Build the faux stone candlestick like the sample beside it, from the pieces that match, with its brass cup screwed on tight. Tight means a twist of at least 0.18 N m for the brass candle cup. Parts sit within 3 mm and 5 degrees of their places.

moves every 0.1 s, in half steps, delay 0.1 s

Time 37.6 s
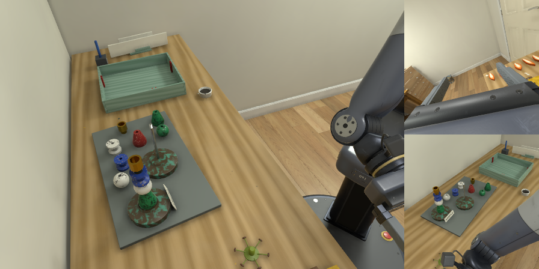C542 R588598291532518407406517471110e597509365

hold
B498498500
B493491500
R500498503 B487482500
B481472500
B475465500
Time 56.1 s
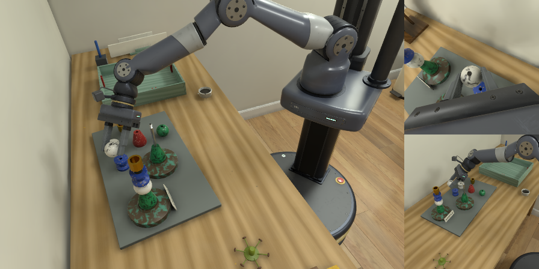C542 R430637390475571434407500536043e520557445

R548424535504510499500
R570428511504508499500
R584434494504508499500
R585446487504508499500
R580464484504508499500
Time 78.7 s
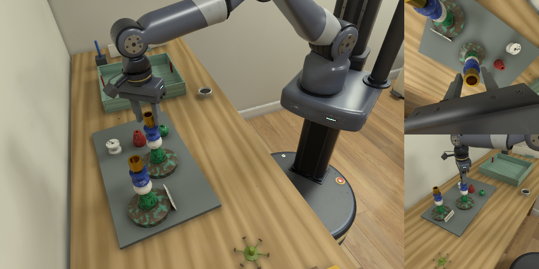C542 R460618396501600501402500522043e535540431

R501498501500394500500
R501498501500392500500
R503498500500392500500
R501498501500394500500
R501498501500392500500
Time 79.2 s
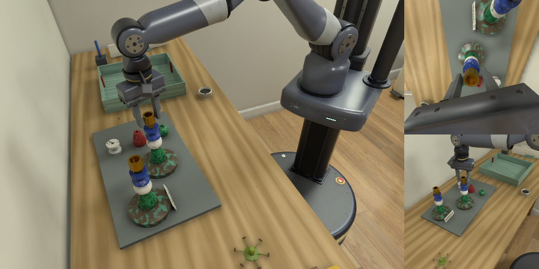C542 R460618396500600501436501423043e535540431

R501498501500392500500
R501498501500394500500
R501500501500392500500
R504498502500392500500
R504498502500392500500
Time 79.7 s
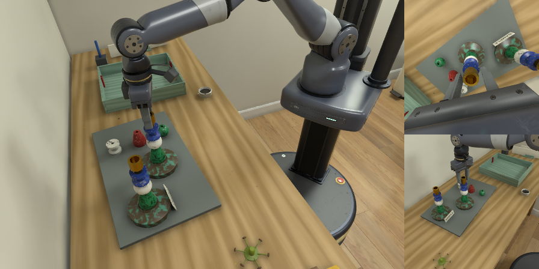C542 R460618396500600501532501405043e535540431

R501498501500394500500
R501498501500394500500
R501498501499392501500
R501498501499394501500
R501498501500394500500
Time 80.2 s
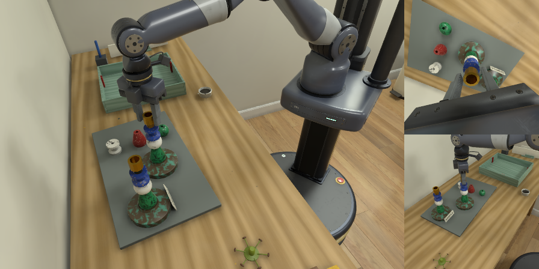C542 R460618396500600500597500476043e535540431

R501498501501392501500
R501498501501392501500
R503498500500392500500
R503500500500394500500
R501498501500394500500
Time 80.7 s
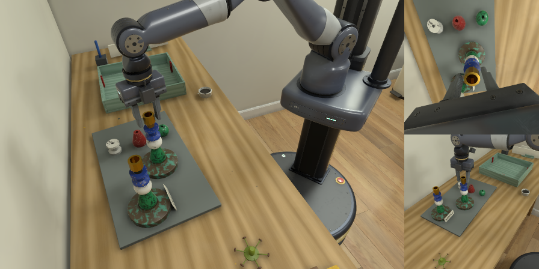C542 R460618396500600501572499569043e535540431

R501498501500392500500
R501498501500396500500
R501498501499430501500
R501498501499470501500
hold
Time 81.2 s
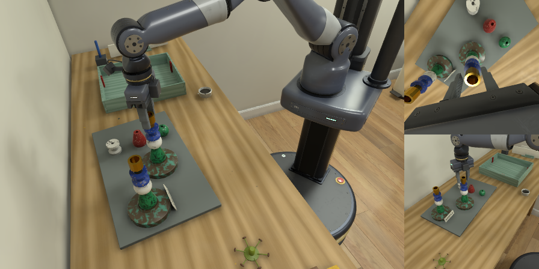C542 R460618396500600500508500600043e535540431

hold
R503498503
R503498503500500500476
R503498503
hold
hold
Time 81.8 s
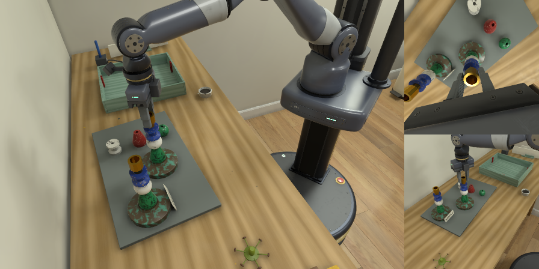C542 R461618396500600500508500600031e535540431

hold
hold
R501498501500508500500
R501498501500544500500
R501498501500584500500
R501498501500602500500
